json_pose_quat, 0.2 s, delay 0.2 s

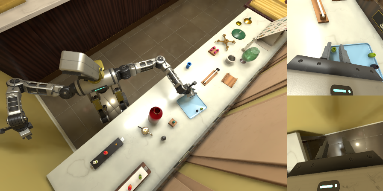R 236 -529 970, 13 -39 -91, -95 -31 0, 45. L 382 721 867, 12 78 -62, 99 -16 0, 26. Base. Camera 618 96 1905, -33 18 -92, 41 91 4
{"right": {"position": [0.236, -0.529, 0.970], "rotation": [0.123, 0.791, -0.575, 0.169], "gripper": 0.045}, "left": {"position": [0.382, 0.721, 0.867], "rotation": [0.284, -0.685, -0.583, -0.332], "gripper": 0.026}, "base": [0.000, 0.000, 0.000]}

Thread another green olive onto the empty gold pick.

{"left": {"position": [0.382, 0.721, 0.848], "rotation": [0.285, -0.682, -0.587, -0.331]}}
